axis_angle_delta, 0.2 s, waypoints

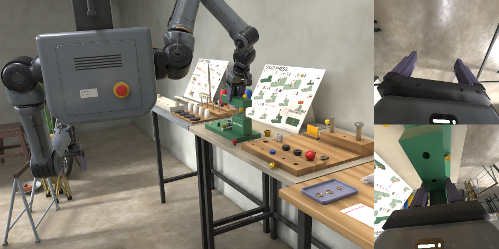R 292 -529 971, 42 10 -90, -23 97 0, 44. L 469 221 673, 0 0 -100, 0 100 0, 94. Base. Camera -1126 -71 1268, 95 -16 -26, -19 -98 -7

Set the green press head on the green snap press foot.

right position: -0.1 -0.1 0.1; rotation: -0.71 0.67 0.19 0.2; gripper: 3.4
left position: 0.0 -0.1 0.0
base: 0.0 0.0 0.0
